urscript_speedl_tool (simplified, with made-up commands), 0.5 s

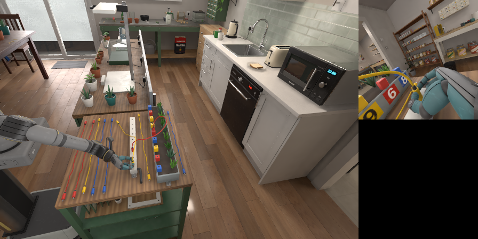R -184 746 554, 90 34 28, 29 0 -96, 2, tips 16 29 90, 16 48 92, 6 38 53. Base. Camera 1595, 4 63 78, 100 -6 0

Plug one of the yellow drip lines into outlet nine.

speedl(in_tool([0.004, 0.001, -0.003, 0.00, 0.00, 0.00]), a=5)
rq_move(255)
set_thumb([0.000, 0.000, 0.000])
set_index([0.000, 0.000, 0.000])
set_middle([0.000, 0.000, 0.000])
set_base([0.000, 0.000, 0.000])
